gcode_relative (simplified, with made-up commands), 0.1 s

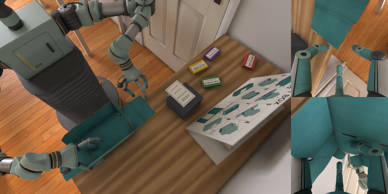R 593 -57 40, 24 77 -60, -92 37 11, 72, tips 0 -45 147, 35 20 145, -39 22 147. L 491 263 -4, 57 -3 -82, -49 -81 -32, 74, tips 0 45 146, 39 -22 146, -39 -23 147. Base. Camera 854 57 804, -37 23 -90, 65 76 -7

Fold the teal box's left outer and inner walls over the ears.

T1 G91 G1 X0.0 Y0.0 Z0.0 A0.0 B0.0 C0.0 S103.4
T2 G91 G1 X12.0 Y0.2 Z2.1
